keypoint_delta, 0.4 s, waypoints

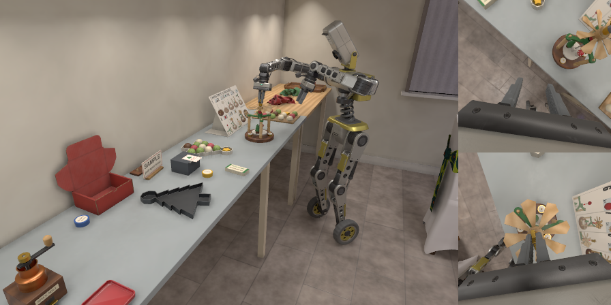R 202 522 1973, -12 98 -19, -88 -1 48, 8. L 412 470 1789, -38 93 -1, -3 0 100, 48. Base. Camera 774, 0 41 91, 100 1 0

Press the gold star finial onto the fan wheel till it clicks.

R497508498497501506510501499 L496501499501501499501501499 B500500500
